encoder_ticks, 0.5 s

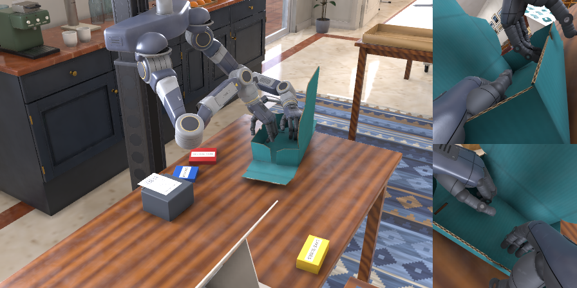R joints 37 62 -81 111 40 -96 64, 446 -101 816, -16 1 -99, 99 -3 -16, 50, tips 15 15 125, 21 80 126, 4 79 125, -12 79 122, -28 98 105. L joints 40 43 -75 78 95 -41 -57, 541 -2 765, 18 -48 -86, -39 76 -51, 0, tips 60 -93 84, 23 -58 116, 5 -65 122, -12 -57 117, -31 -56 103. Torso joints 460. Base. Camera 820 -1569 1596, -31 82 -48, 94 34 -3
2472,2756,1126,3313,2508,955,2779,50,15,15,125,21,80,126,4,79,125,-12,79,122,-28,98,105,2504,2543,1192,2935,3128,1581,1401,0,60,-93,84,23,-58,116,5,-65,122,-12,-57,117,-31,-56,103,460,0,0,2048

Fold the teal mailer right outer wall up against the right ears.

2686,2772,1192,3400,2594,1104,2523,68,15,6,125,21,88,125,4,88,125,-12,89,122,-28,101,104,2489,2542,1191,2906,3137,1570,1395,0,60,-93,84,23,-58,116,5,-60,123,-12,-56,117,-32,-56,103,459,0,0,2048
